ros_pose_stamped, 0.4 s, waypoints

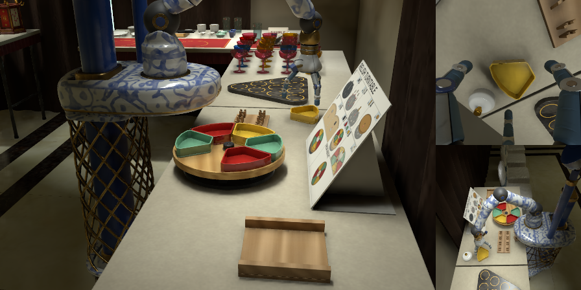R 510 177 92, -1 -1 -100, -46 89 0, 134, tips 0 -75 146, 66 38 146, -65 38 147. Base. Camera 481 -1402 574, -17 90 -39, 99 17 -2
pose: {position: {x: 0.5104, y: 0.1768, z: 0.0919}, orientation: {x: 0.235, y: -0.972, z: 0.002, w: 0.003}}
gripper: {position: 0.1345}
thumb: {thumb_x: 0.0000, thumb_y: -0.0751, thumb_z: 0.1464}
index: {index_x: 0.0655, index_y: 0.0376, index_z: 0.1464}
middle: {middle_x: -0.0648, middle_y: 0.0377, middle_z: 0.1466}
base: {forward: 0.0000, left: 0.0000, turn_left: 0.000}

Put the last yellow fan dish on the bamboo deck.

pose: {position: {x: 0.5196, y: 0.2046, z: 0.0532}, orientation: {x: 0.263, y: -0.965, z: 0.003, w: 0.001}}
gripper: {position: 0.1342}
thumb: {thumb_x: 0.0000, thumb_y: -0.0750, thumb_z: 0.1465}
index: {index_x: 0.0654, index_y: 0.0377, index_z: 0.1465}
middle: {middle_x: -0.0638, middle_y: 0.0369, middle_z: 0.1465}
base: {forward: -0.0001, left: 0.0000, turn_left: 0.000}
